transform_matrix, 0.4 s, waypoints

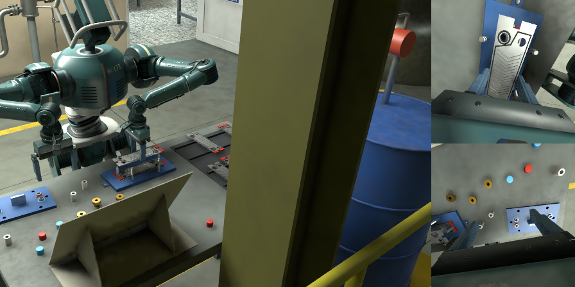R 359 -302 170, 1 0 -100, 0 -100 0, 110. L 296 41 89, 0 0 -100, -100 1 0, 58. Base. Camera 1640 -743 1041, -65 57 -50, 63 77 6
right matrix: 1.000 0.000 0.006 0.359 -0.001 -1.000 0.003 -0.302 0.006 -0.003 -1.000 0.170; gripper: 0.110
left matrix: -0.006 -1.000 -0.003 0.296 -1.000 0.006 0.004 0.041 -0.004 0.003 -1.000 0.089; gripper: 0.058
base: 0.000 0.000 0.000

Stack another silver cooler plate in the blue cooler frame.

right matrix: 1.000 0.000 0.000 0.359 0.000 -1.000 0.000 -0.302 0.000 0.000 -1.000 0.170
left matrix: -0.006 -1.000 -0.002 0.298 -1.000 0.006 0.004 0.040 -0.004 0.002 -1.000 0.079; gripper: 0.054
base: -0.001 0.000 0.000
